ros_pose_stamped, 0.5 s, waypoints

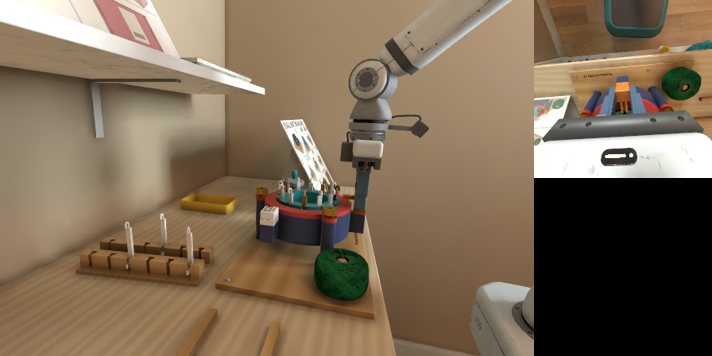R 385 -85 900, 0 0 -100, -12 99 0, 23. Base. Camera 362 482 1060, 36 -91 -22, -93 -37 3
pose: {position: {x: 0.3850, y: -0.0855, z: 0.8996}, orientation: {x: -0.059, y: 0.998, z: 0.001, w: 0.001}}
gripper: {position: 0.0227}
base: {forward: 0.0000, left: 0.0000, turn_left: 0.000}

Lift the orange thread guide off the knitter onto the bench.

pose: {position: {x: 0.3860, y: -0.0899, z: 0.9526}, orientation: {x: -0.080, y: 0.997, z: 0.001, w: 0.002}}
gripper: {position: 0.0000}
